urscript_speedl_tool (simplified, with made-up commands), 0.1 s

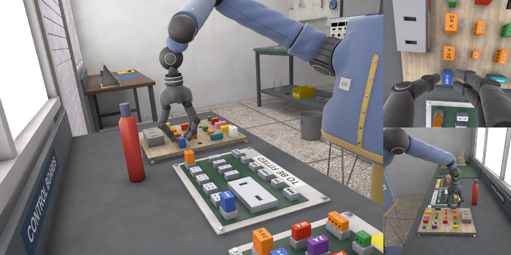R -74 329 974, 0 100 0, 95 0 31, 29, tips 0 -27 176, 15 25 178, -15 24 178. Base. Camera 1330, -3 30 95, 99 11 0

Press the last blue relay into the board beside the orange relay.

speedl(in_tool([-0.006, 0.002, 0.004, 0.00, 0.00, 0.00]), a=5)
rq_move(207)
set_thumb([0.000, 0.000, 0.000])
set_index([0.000, 0.000, 0.000])
set_middle([0.000, 0.000, 0.000])
set_base([0.000, 0.000, 0.00])
